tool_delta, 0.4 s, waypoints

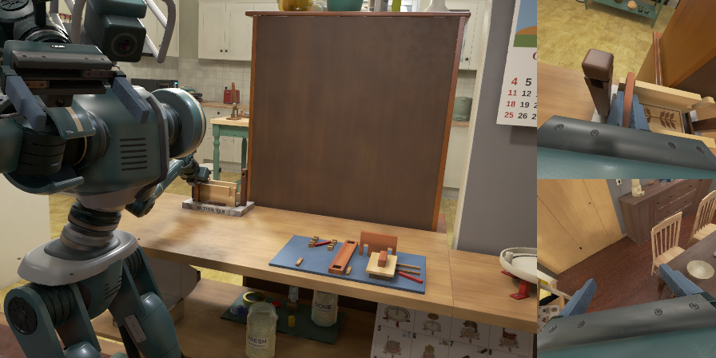R -197 53 521, 63 50 -59, -69 2 -72, 110. L -236 435 1770, 27 60 76, 94 0 -33, 11. Base. Camera 1324, 1 22 98, 100 -5 0

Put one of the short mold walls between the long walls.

R500500500 L500500500500500500515 B500500500
